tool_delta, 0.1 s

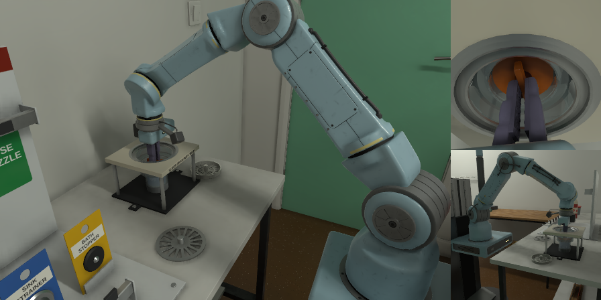R -183 412 765, -1 100 0, -41 -1 -91, 6. Camera 508, 0 45 89, 100 0 0

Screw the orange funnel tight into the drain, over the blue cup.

R498499502501501555495
